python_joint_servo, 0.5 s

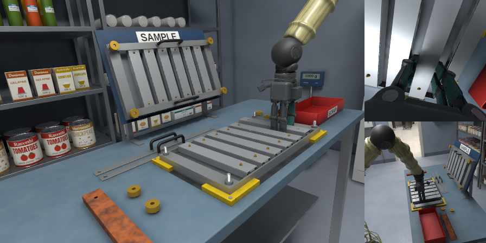R joints 139 32 16 118 -60 -40 65, 649 -280 39, 1 0 -100, -35 -94 0, 39. Torso joints 608. Base. Camera 577 499 295, 48 -83 -29, -87 -48 -8
arm.servo_j([2.430, 0.552, 0.285, 2.056, -1.050, -0.707, 1.140])
arm.gripper.move(0.039)
torso.move(0.608)
base.move(0.000, 0.000, 0.000)

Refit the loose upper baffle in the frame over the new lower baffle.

arm.servo_j([2.416, 0.545, 0.278, 2.052, -1.057, -0.689, 1.143])
arm.gripper.move(0.030)
